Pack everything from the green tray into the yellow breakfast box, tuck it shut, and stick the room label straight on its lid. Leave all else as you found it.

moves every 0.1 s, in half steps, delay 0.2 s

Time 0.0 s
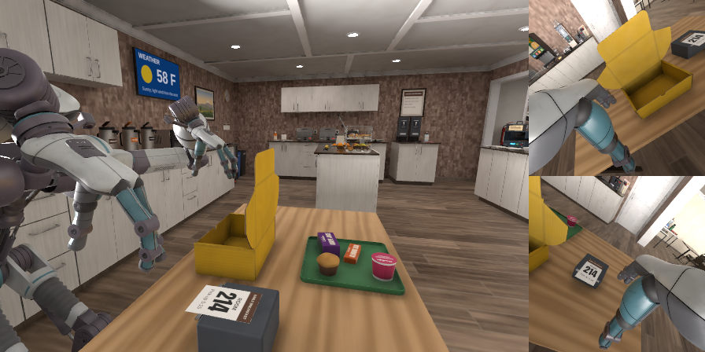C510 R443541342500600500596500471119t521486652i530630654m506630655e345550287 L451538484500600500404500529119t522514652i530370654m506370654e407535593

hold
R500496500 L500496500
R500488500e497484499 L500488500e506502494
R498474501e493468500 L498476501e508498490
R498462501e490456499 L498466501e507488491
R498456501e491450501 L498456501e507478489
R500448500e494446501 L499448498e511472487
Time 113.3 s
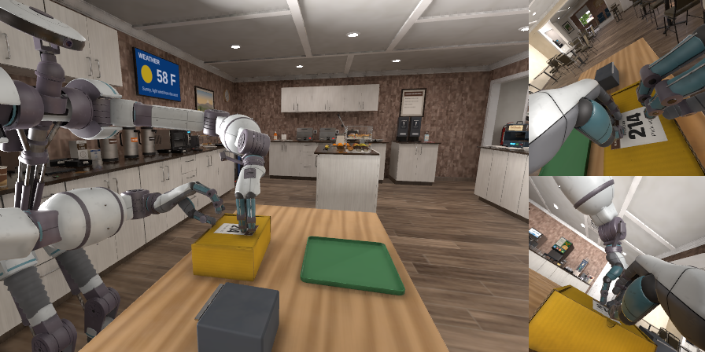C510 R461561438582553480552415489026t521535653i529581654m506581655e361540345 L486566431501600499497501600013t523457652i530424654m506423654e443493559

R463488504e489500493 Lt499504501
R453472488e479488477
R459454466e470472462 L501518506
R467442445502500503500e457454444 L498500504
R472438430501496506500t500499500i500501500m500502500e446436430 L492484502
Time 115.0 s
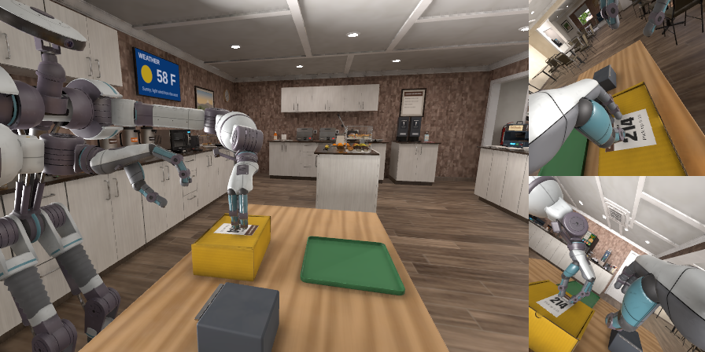C510 R444534403567575499575433498060t521518653i529598654m506598655e319499311 L480560432500600500497500600020t521463653i530422655m506422654e443489563

L458512509
L477530504
L492538502
L497538499
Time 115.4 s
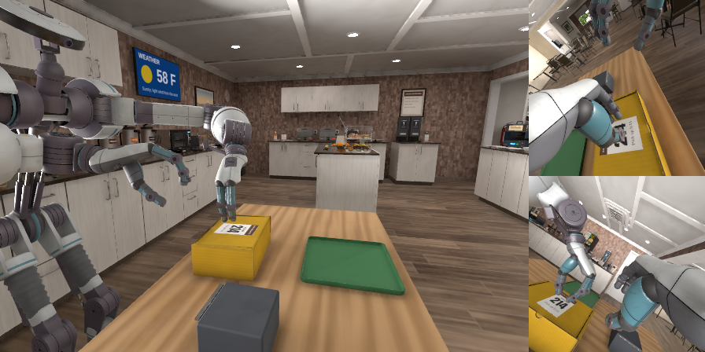C510 R443534403567575499575433498060t521518653i529598654m506598655e318499311 L471559434501600500497500600020t521463653i530422655m506422654e441488567

L500534500
L500528500
L500518500
L498514501t500499500e502500499
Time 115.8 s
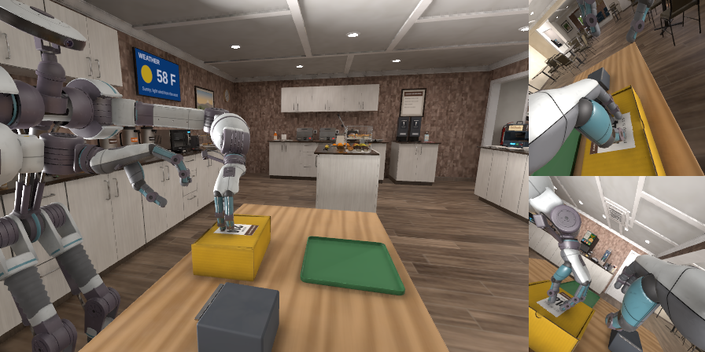C510 R443534403567575499575433498060t521518653i529598654m506598655e319499311 L471566434500600500497500600020t522463653i530422655m506422654e441491566

L498500501e501490502
L495486503
L483486503
L474500507
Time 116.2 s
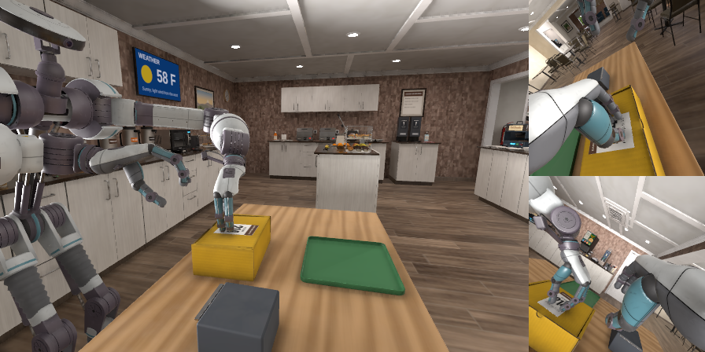C510 R443534403566575499575434498060t521518653i529598654m506598655e319499311 L470566434500600500497500600020t521462653i530422655m506422654e441490566

L475520505
L489526502
L500520500
hold
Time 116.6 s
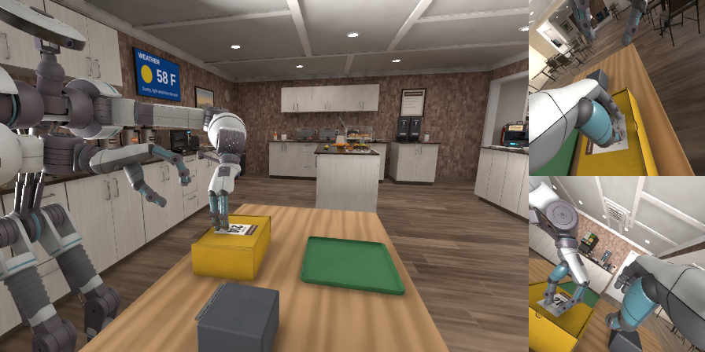C510 R443534403567575499575433498060t521518653i529598654m506598655e319499311 L466566435501600500497500600020t521462653i530422655m506422654e441490568

hold
Li500499500
hold
hold
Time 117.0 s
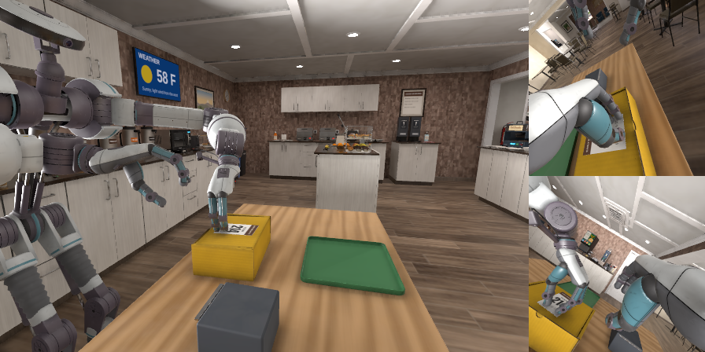C510 R443534403567575499575433498060t521518653i529598654m506598655e319499311 L466566435500600500497500600020t521462653i530422654m506422654e441491568

hold
R502498499
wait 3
L502492499t500504500i500495500m500496500
L500466504500498500500t500509500i499490500m499492500e499478510
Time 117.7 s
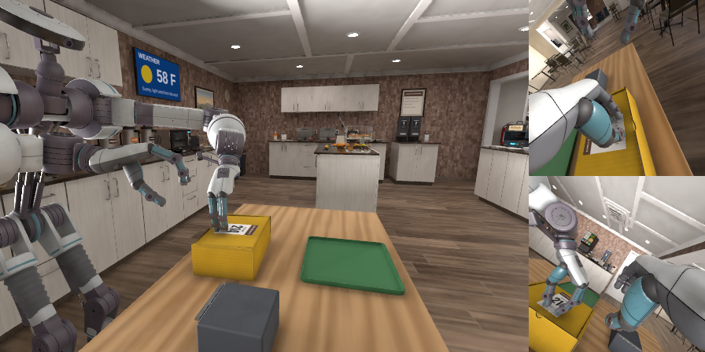C510 R443534403567575499575433498060t521518653i529598654m506598655e318499311 L466566435500600500497500600020t521462653i530422654m506422654e441491568

L498438524497490499500t500512500i500488500m500489500e489462537
L494428552493482497500t500511500i500490500m500490500e475458571
L488436582489472497500t500510500i500491500m500490500e457468600
L487452599489466497500t500509500i500492500m500491500e444478617
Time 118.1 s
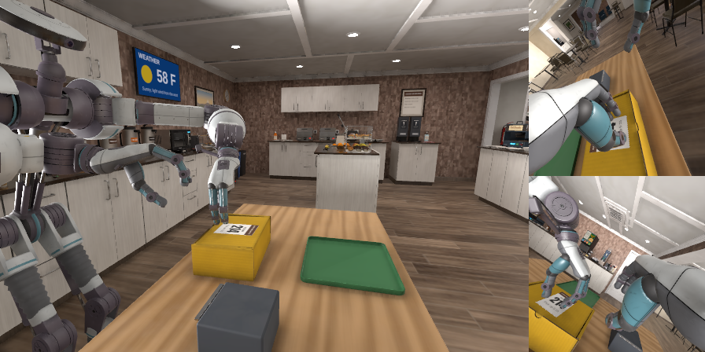C510 R443534403567575499575433498060t521518653i529598654m506598655e318499311 L466556439501600498491502600043t521474653i530409655m506410654e439485575

L487458606487462498500i500495500e434484619
L488462605489462497500e427490616
L487460603489462497500e421494610
L485462600489464497500e418498600
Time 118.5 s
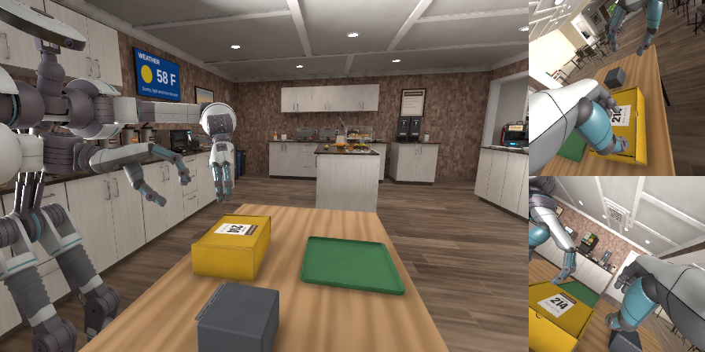C510 R443534403567575499575433498060t521518653i529598654m506598655e318499311 L464547460505599491466511594060t521482653i530402655m506401654e426481599

L487468583492468498500
L490476562493476497500
L496490533497488499500
hold
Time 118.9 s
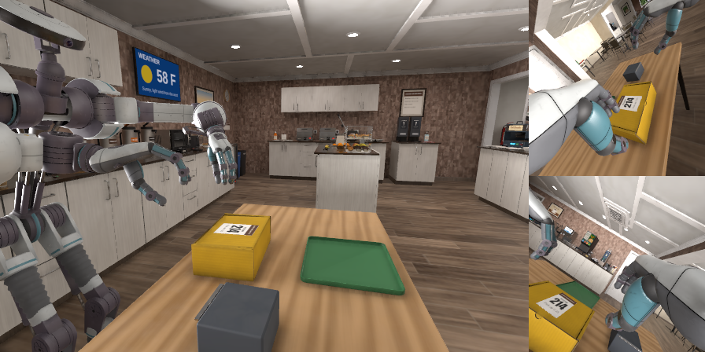C510 R443533403567574499574433498060t521518653i529598654m506598655e318499311 L461540476510598485447518583060t521482653i530402655m506401654e412481616

hold
hold
hold
hold
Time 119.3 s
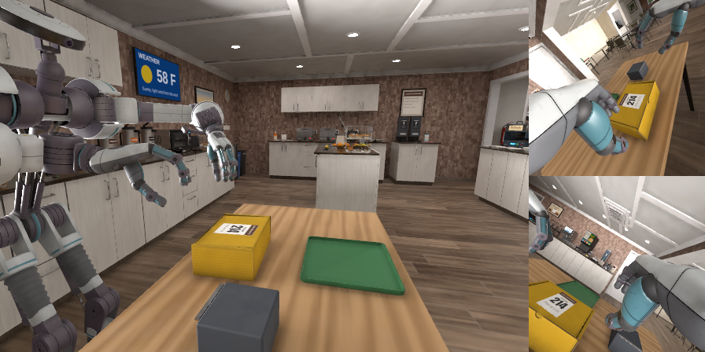C510 R443534403567575499575433498060t521518653i529598654m506598655e318499311 L461540477510598485446518582060t521482653i530402655m506401654e410481617

hold
L499500503
hold
hold
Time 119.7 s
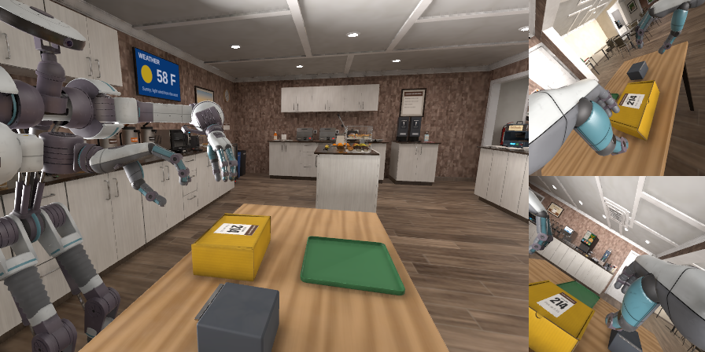C510 R443534403567575499575433498060t521518653i529598654m506598655e318499311 L461539478510598486446518582060t521482653i530402655m506401654e410481617

hold
hold
hold
L500502500
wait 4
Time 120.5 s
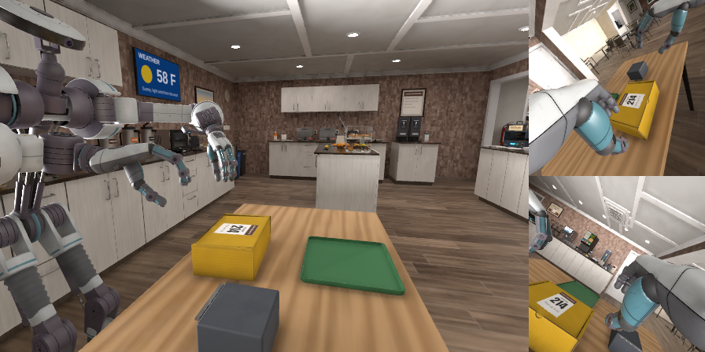C510 R443534403567575499575433498060t521518653i529598654m506598655e318499311 L461540478510598486446518582060t521482653i530402655m506401654e410481617

hold
hold
hold
hold
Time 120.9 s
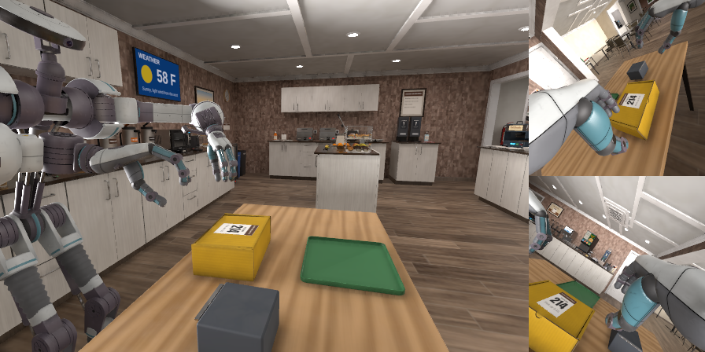C510 R443534403567575499575433498060t521518653i529598654m506598655e318499311 L461540478510598486446518582060t521482653i530402655m506401654e410481617

hold
hold
hold
hold
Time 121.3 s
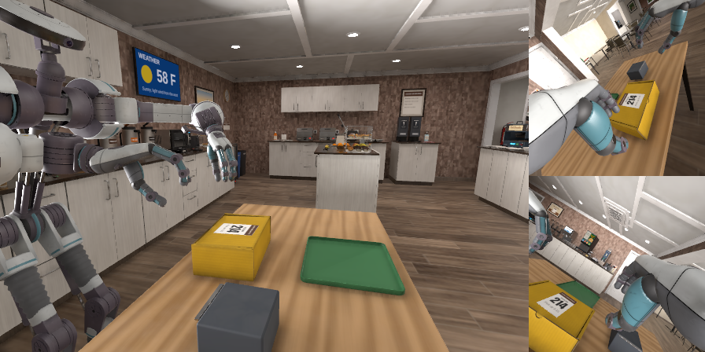C510 R443534403567575499575433498060t521518653i529598654m506598655e318499311 L461540478510598486446518582060t521482653i530402655m506401654e410481617

done
